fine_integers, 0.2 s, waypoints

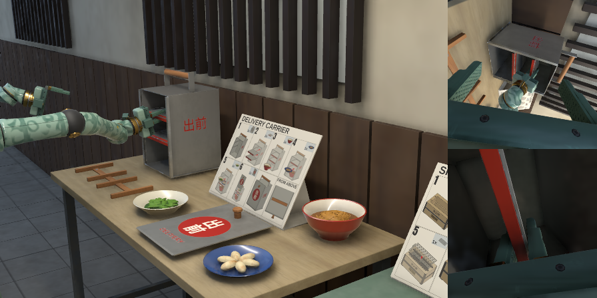R 849 -56 233, 98 0 20, -20 1 98, 14. L 540 235 257, 88 -37 -30, 28 -13 95, 110. Base. Camera -145 -2058 680, 51 82 -26, 84 -54 -3
84900,-5596,23292,10522,10581,12944,1372,53973,23459,25654,16374,10788,7991,11000,0,0,0

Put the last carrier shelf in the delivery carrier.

84834,-5609,23308,10524,10587,12939,4172,53940,23437,25679,16373,10786,7994,11000,0,21,0
